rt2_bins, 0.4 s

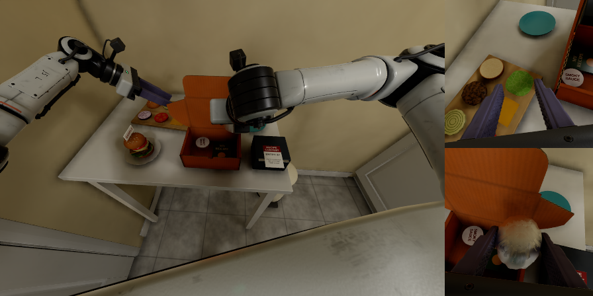R 479 -132 1043, 65 -13 -75, -20 -98 0, 68. L 666 70 1021, 14 -70 -70, -98 -20 0, 50. Base. Head -13 52. Camera 144 -16 1351, 60 -14 -78, -22 -97 0

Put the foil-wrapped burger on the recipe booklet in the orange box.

0 129 161 94 127 129 127 122 128 128 128 128 128 128 154 128 128 128 128 128
